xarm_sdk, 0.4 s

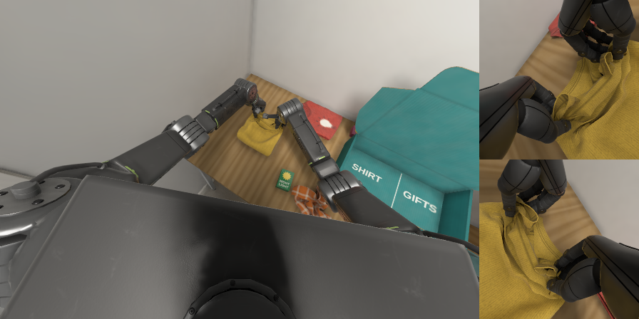R 581 -81 859, -14 0 -99, 99 -2 -14, 3, tips 14 33 104, 18 50 105, 4 47 104, -11 44 103, -23 45 92. L 626 20 858, -11 8 -99, -76 63 14, 2, tips 14 -33 103, 17 -48 105, 3 -48 104, -11 -43 102, -23 -44 92. Base. Camera 113 10 1477, 40 7 -91, 18 -98 0
right.set_servo_cartesian([581.4, -81.1, 858.5, -172.1, 0.2, 88.7])
right.set_gripper_position(33)
right.move_thumb(13.9, 32.7, 103.7)
right.move_index(18.4, 49.6, 105.3)
right.move_middle(3.6, 47.3, 104.4)
right.move_ring(-11.1, 44.2, 102.6)
right.move_little(-23.4, 45.3, 92.1)
left.set_servo_cartesian([626.1, 19.9, 857.5, 172.1, -0.2, -129.5])
left.set_gripper_position(26)
left.move_thumb(13.6, -32.7, 103.4)
left.move_index(16.8, -47.9, 104.9)
left.move_middle(3.1, -47.7, 104.2)
left.move_ring(-11.0, -43.4, 102.2)
left.move_little(-23.5, -44.4, 91.8)
base.move(0.0, 0.0, 0.0)

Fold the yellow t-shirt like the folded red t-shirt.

right.set_servo_cartesian([591.5, -84.6, 853.5, -172.1, 0.1, 88.8])
right.set_gripper_position(0)
right.move_thumb(14.6, 50.1, 96.3)
right.move_index(17.4, 38.8, 100.8)
right.move_middle(3.8, 43.2, 102.6)
right.move_ring(-10.9, 42.8, 102.0)
left.set_servo_cartesian([636.9, 13.5, 852.7, 173.5, 0.3, -129.0])
left.set_gripper_position(0)
left.move_thumb(14.7, -49.8, 96.1)
left.move_index(17.0, -38.2, 101.5)
left.move_middle(3.5, -43.4, 102.4)
left.move_ring(-10.9, -42.9, 102.0)
left.move_little(-23.4, -44.4, 91.8)
